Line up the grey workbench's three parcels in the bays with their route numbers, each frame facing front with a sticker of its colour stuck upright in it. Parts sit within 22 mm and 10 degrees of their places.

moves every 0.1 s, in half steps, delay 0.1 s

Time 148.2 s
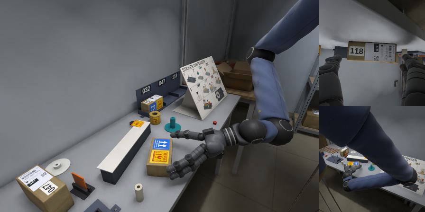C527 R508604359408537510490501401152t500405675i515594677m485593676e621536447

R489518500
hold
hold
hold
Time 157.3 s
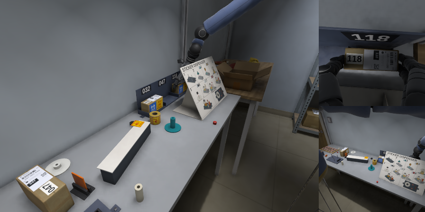C527 R536596530471593523560498580137t500419677i515579678m485579678e647450490

Rt500499500i500502500m500502500
Rt500497500i500503500m500503500
Rt500496500i500503500m500503500
R503494497t500492500i500507500m500507500
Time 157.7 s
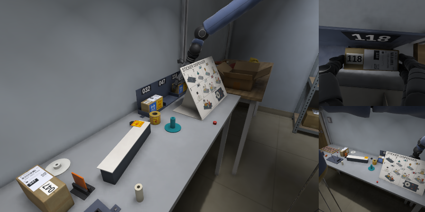C527 R536596530471593523559498581143t500417677i515582678m485582678e647450490

R504484496t500494500
R504472496
R506464494
R507458493
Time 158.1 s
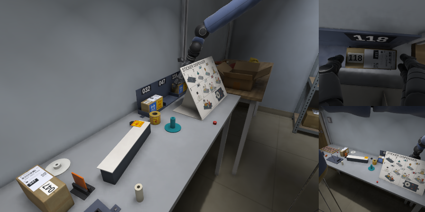C527 R537593530471593524559498581152t500410676i515588678m485589678e649449490

R509446492
R510436490
R509442489
R507458493
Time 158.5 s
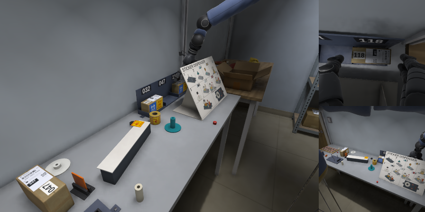C527 R538581529471593524559498581152t500410676i515588678m485589678e655446489

R503478494
hold
R501496499
R501496499
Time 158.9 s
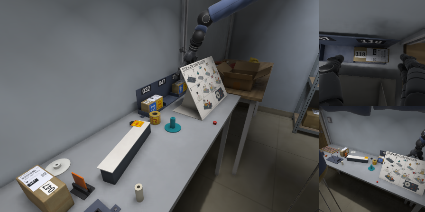C527 R539578528471593524559498581152t500410676i515588678m485589678e658444489

hold
hold
R503494497
hold
hold
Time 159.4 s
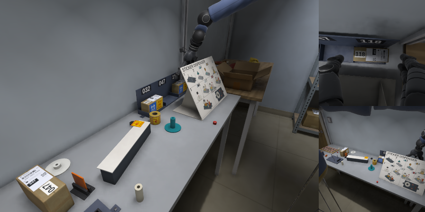C527 R539577528472593524559498581152t500410676i515588678m485589678e658444489

hold
R496484487496506498500t500493497i500507497m500507497
R489468474492512497500
R480448461489518494500
R473434448483526491500
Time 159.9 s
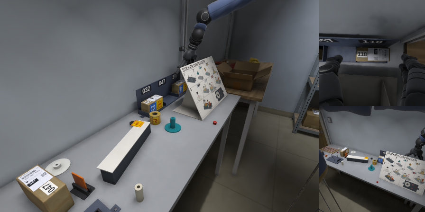C527 R538575526473594522562500578152t500405675i515593676m485593677e657444489

R464420435481532488500
R460414423478538485500e426484506
R457412417476542484500
R456412415476544484500
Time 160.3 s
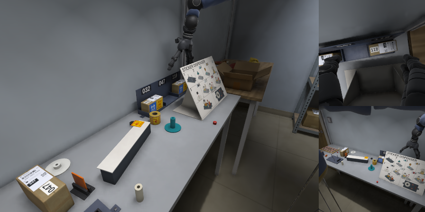C527 R531559513484598513579505561152t500403674i515595675m485595676e648442490

R456418412479546484500
R456424412481546482500
R461440421482540484500e414482496
R467452430486534485500e425466494
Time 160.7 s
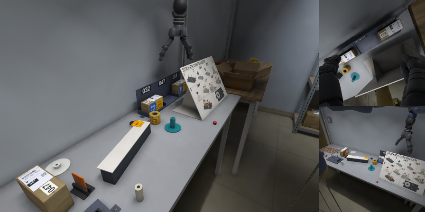C527 R521542495496600501595503530152t500403674i515595675m485595675e631438490

R471458437489532488500
R465456428488540487500e427448487
R459454410486550483500e417434482
R450456398488554481500e410426475
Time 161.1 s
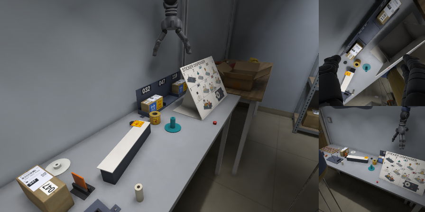C527 R514533480504600491600496502152t500403674i515595675m485595675e616430489

R451466395489554483500e413424469
R452474397489556483500e423430468
R455482400489558483500e427458470
R455494400491558484500
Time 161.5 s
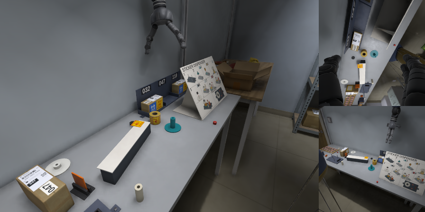C527 R502526458511597480591482462152t500403674i515595675m485595675e598413483

R455504400492556486500
R455514400493556484500
R452518400493558484500e451536486
R453526401493558487500e457540486
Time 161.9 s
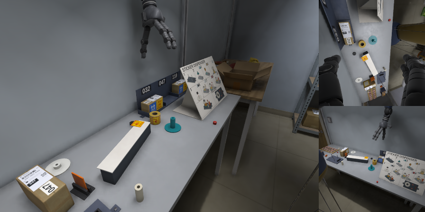C527 R492527436512595470563470429152t500403674i515595675m485595675e586415479

R455532403493558487500e461550488
R454538405493558487500e466554491
R453542407493558487500
R453546410492558486500
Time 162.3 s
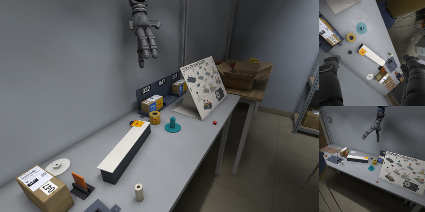C527 R481534416508592462523461411152t500403674i515595675m485595675e576423475

R453550410490558487500
R451552411490558487500
R450554412490558487500e469568482
R450554415490558487500e469566479
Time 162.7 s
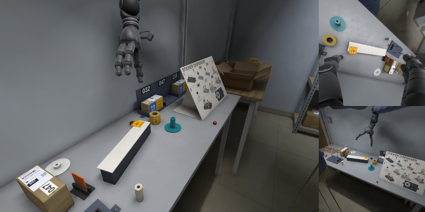C527 R469545397501589455478457413152t500403674i515595675m485595675e568437472

R450552418488558487500
R448552419486558485500
R447554421486558485500
R446552422485556484500
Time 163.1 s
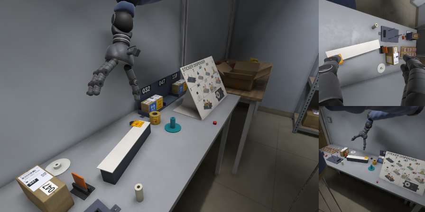C527 R458556379491586450438456435152t500403674i515595675m485595675e561451466

R445550425483556483500e473574465
R445546428483556483500
R444542429481554482500
R444538429479554481500
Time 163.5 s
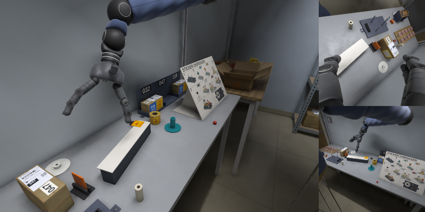C527 R445567363482582446412462472152t500403674i515595675m485595675e554466459

R442536431478552480500
R438534432478552480500e477570450
R438530435477552478500
R442522439477548478500e483574444
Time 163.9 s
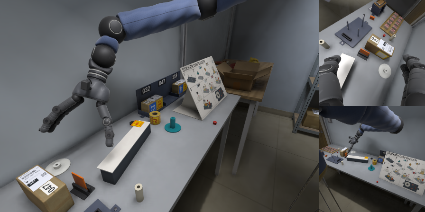C527 R432576348473577442404477514152t500403674i515595675m485595675e548482448

R449520446479542481500e487570446
R459514459483532485500
R472506474488522490500
R486502485493512496500
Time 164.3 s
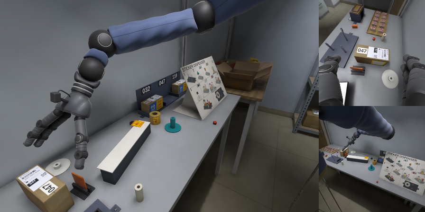C527 R420580337467572439411496545152t500403674i515595675m485595675e544494437

R496500493
hold
hold
R501498499500502500500
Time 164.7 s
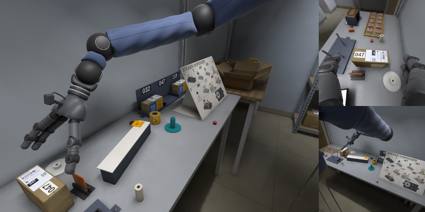C527 R418580335465571439413500549152t500403674i515595675m485595675e544497435

hold
R500502497500500500500
R499514490
R498528483
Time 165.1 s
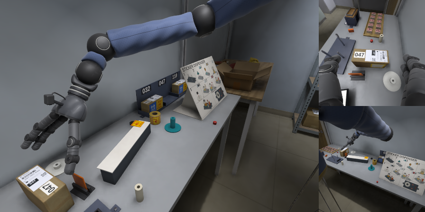C527 R418581335465571439413500550152t500403674i515595675m485595675e544497435

R495540477
R494546476
R494542479
R495536483
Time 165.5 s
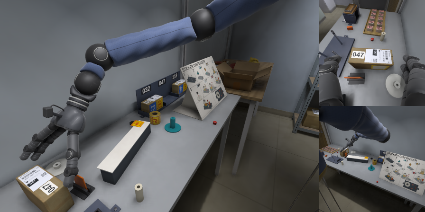C527 R416590331465571439413500550152t500403674i515595675m485595675e542502430

R496530487e489510477
R497524489e488504481
R499510493e490502487
Re496502493
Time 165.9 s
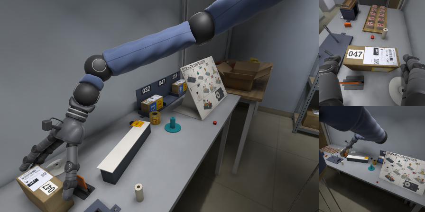C527 R415597328465571439413500550152t500403674i515595675m485595675e540504425

hold
hold
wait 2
R500498497
hold
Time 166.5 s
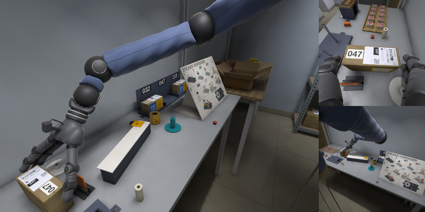C527 R415597328465571439413500550152t500403674i515595675m485595675e540504425

R501498499
hold
R501498499
Rt500503502m500498501
Rt500511503i500497502m500495503
hold
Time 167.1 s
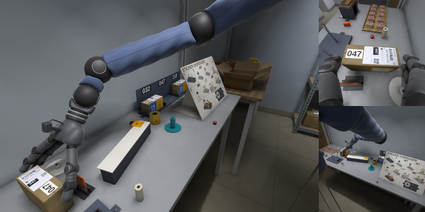C527 R415598328465571439413500550152t500404674i515595675m485595676e540504425

Rt500504502m500495502
Rt500493499i500496502m500494501
Rt500492498i500495501m500495500
Rm500496500
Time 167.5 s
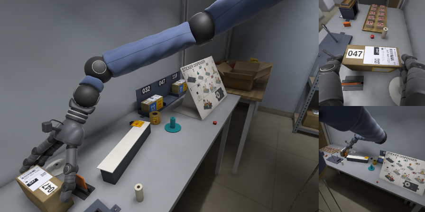C527 R415597328465571439413500550152t500407676i515591678m485587679e540504425

Ri500494500m500496499
Ri500495500m500496500
Ri500495500m500496500
Ri500495500m500501500
Ri500495500m500501500
Rt500502501i500500501m500499500
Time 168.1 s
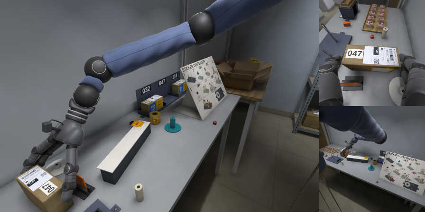C527 R415598328465571439413500550152t500404674i515582678m485583678e540504425

Rt500509504i500498501m500496501
Rt500514506i500494502m500491502
Rt500518506i500489502m500489502
Rt500514505i500488503m500488503
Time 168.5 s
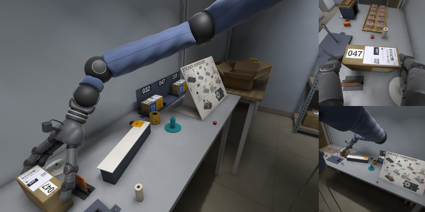C527 R415597328465571439413500550149t500410677i515582678m485581678e540504425

Ri500487503
Rt500509503m500487503
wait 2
R501478499
R504458496499498501500
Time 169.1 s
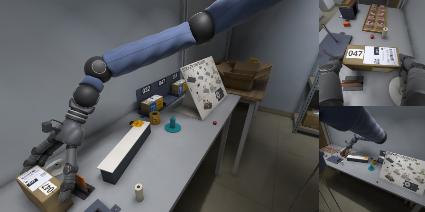C527 R415597328465571439413500550146t500412678i515580679m485580679e540504425

R512434489497496506500
R525420482494496508500
R539404477493492513500e527484546
R550396472495488518500e533482552
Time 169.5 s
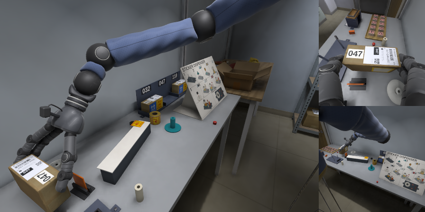C527 R418583326463568436412497548146t500412677i515580679m485580679e543502431

R559394472499486525500e539482556
R569400476502484531500e545480559
R578412484510480537500
R585426491520476542500
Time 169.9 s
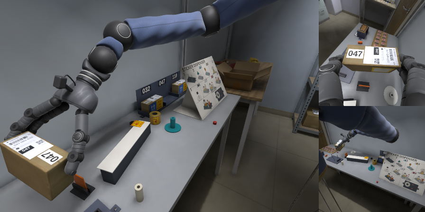C527 R431561321457561433410477538146t500412677i515580679m485580679e552497443

R584448498529476542500
R579468505534476542500e540468548
R575490512537476539500e537470542
R572502518540476536500e536476538
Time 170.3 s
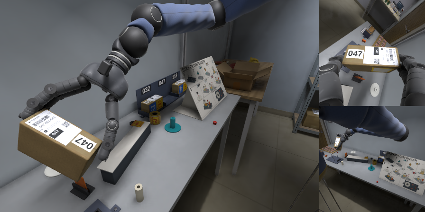C527 R449551322449561440418443512146t500411677i515580679m485580679e562491455

R570514522543478534500e533480532
R567522524543478531500
R566528526546478528500
R563534529547478527500
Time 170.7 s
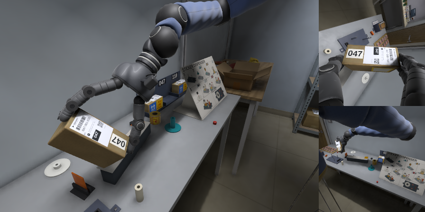C527 R464555327442566452436427477146t500411677i515580679m485580679e570487462

R561540533549478525500
R563548534552478523500e527502513
R561550536552478520500e525502512
R560554540552480520500e531508512
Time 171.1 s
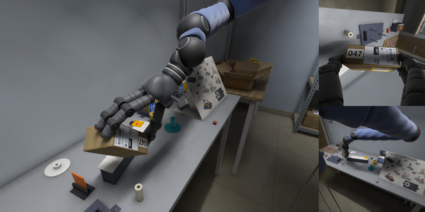C527 R478565335437571467456433440146t500411677i515580679m485580679e576487465

R561560544553480518500
R561564544553480516500t500509503i500488502
R555560544549482511500e532518508
R551556542545484510500e527512508
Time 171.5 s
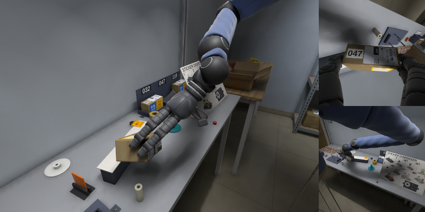C527 R490579346433572485474459413146t500411677i515579679m485579679e583490467

R548554542541486508500e523514503
R546554542538488505500e516512502
R543552545535490505500e504512496
R538546543530492505500e497508494
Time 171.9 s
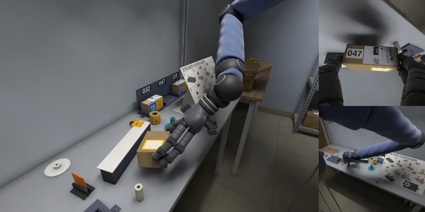C527 R501592357431572500486486402146t500410677i515579679m485579679e587493468

R536540541523494503500e494506494
R523536528516498502500
R511534512507500502500
R503526500
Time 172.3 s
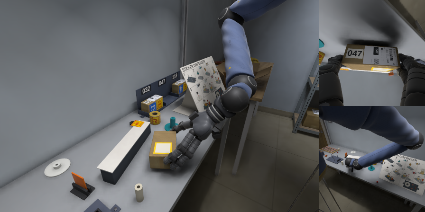C527 R508601365430571508490500401146t500410677i515579679m485579679e586495466

R502520496
R502510496
hold
hold
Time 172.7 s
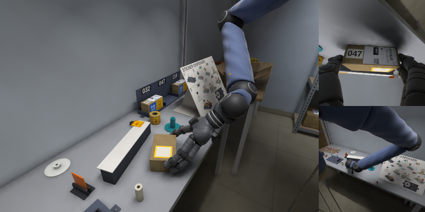C527 R508605365430571508490501401146t500410677i515579679m485579679e585498465

R501500499
R501502499
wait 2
R503496497500500500500
hold
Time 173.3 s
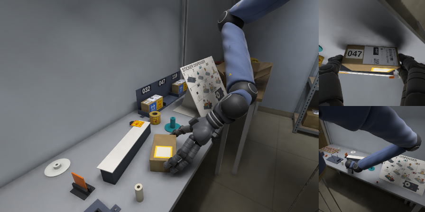C527 R508605365430571508489501401146t500410677i515579679m485579679e585499464

hold
hold
R503496497
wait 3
R500502497t500506503i500491502m500493502
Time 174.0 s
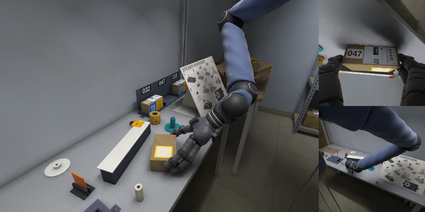C527 R508605365430571508489501401146t500410677i515579679m485579679e585499464

R499504499t500502501i500498501m500498501
Rt500499500i500501500m500501500
Rt500499500i500502500m500502500
Rt500498500i500503500m500503500
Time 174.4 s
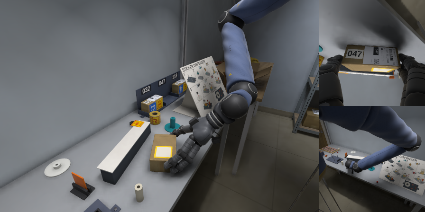C527 R508605365430571508489501401151t500408676i515581679m485581679e585499464

R500500497t500497499i500505500m500505500
R506488497i500508500m500507500
R511476495
R514468495t500501501m500504500e528498515
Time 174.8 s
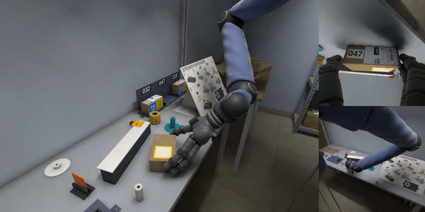C527 R508604365430571508489501401152t500405675i515589678m485588679e585499465

R517462495t500503502e543506517
R521450496
R524442496
R520448495m500500499
